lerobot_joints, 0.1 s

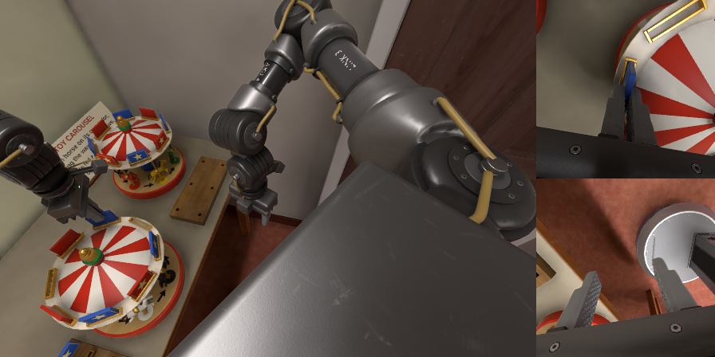R joints 96 34 -125 136 -63 -18 83, 348 -250 182, 0 0 -100, -98 -21 0, 57. L joints 95 -2 -117 60 -67 20 41, 606 44 226, -2 -5 -100, -91 41 0, 5. Torso joints 871. Base. Camera 100 -53 758, 43 -43 -80, -71 -71 0
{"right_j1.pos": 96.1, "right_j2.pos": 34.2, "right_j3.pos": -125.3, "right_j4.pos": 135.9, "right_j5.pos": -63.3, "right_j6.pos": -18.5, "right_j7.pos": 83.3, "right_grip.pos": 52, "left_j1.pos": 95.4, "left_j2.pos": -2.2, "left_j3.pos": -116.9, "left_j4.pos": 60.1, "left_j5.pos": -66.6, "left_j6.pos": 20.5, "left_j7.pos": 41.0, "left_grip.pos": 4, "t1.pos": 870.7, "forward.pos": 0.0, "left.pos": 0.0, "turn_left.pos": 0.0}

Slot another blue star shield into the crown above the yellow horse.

{"right_j1.pos": 96.2, "right_j2.pos": 34.2, "right_j3.pos": -125.2, "right_j4.pos": 136.0, "right_j5.pos": -63.3, "right_j6.pos": -18.5, "right_j7.pos": 83.5, "right_grip.pos": 52, "left_j1.pos": 95.3, "left_j2.pos": -1.4, "left_j3.pos": -116.5, "left_j4.pos": 60.5, "left_j5.pos": -66.3, "left_j6.pos": 20.7, "left_j7.pos": 40.7, "left_grip.pos": 0, "t1.pos": 870.3, "forward.pos": 0.0, "left.pos": 0.0, "turn_left.pos": 0.0}
